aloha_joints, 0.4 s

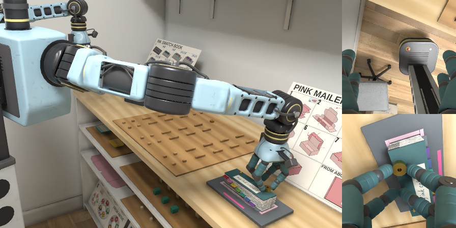R joints 59 96 -75 74 102 -75 -168, 345 -635 66, 4 8 -100, -81 59 1, 15, tips 18 -15 131, 19 16 131, -19 7 127, -19 -8 128. L joints 109 59 -91 115 -75 99 -33, 416 222 237, 0 0 -100, 0 -100 0, 112, tips 19 66 131, 19 -66 131, -19 -66 131, -19 66 131. Torso joints 661. Base. Camera -401 -877 538, 74 56 -36, 62 -79 4
[1.898, 1.034, -1.595, 2.001, -1.309, 1.733, -0.584, 1.00, 0.019, 0.066, 0.131, 0.019, -0.066, 0.131, -0.019, -0.066, 0.131, -0.019, 0.066, 0.131, 1.038, 1.678, -1.312, 1.294, 1.789, -1.316, -2.926, 0.14, 0.018, -0.015, 0.131, 0.019, 0.016, 0.131, -0.019, 0.007, 0.127, -0.019, -0.008, 0.128, 0.661, 0.000, 0.000, 0.000]

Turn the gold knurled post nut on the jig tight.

[1.898, 1.034, -1.596, 2.001, -1.309, 1.733, -0.584, 1.00, 0.019, 0.066, 0.131, 0.019, -0.066, 0.131, -0.019, -0.066, 0.131, -0.019, 0.066, 0.131, 1.016, 1.683, -1.296, 1.299, 1.770, -1.265, -2.317, 0.00, 0.018, -0.008, 0.128, 0.019, 0.003, 0.126, -0.019, 0.003, 0.126, -0.019, -0.004, 0.126, 0.661, 0.000, 0.000, 0.000]
